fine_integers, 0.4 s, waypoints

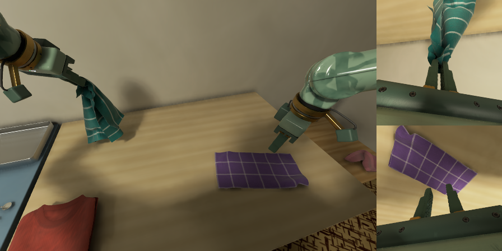R 493 -246 942, 10 10 -99, -69 72 0, 28. L 600 301 1076, 63 -13 -76, 21 98 0, 7. Base. Head 0 42. Camera 193 0 1280, 74 0 -67, 0 -100 0
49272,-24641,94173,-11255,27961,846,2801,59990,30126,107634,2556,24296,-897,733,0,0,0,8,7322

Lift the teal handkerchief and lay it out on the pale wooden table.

49261,-24629,94189,-11255,27957,858,2801,63685,22865,112536,2371,23491,-917,452,26,-15,-3,8,7331
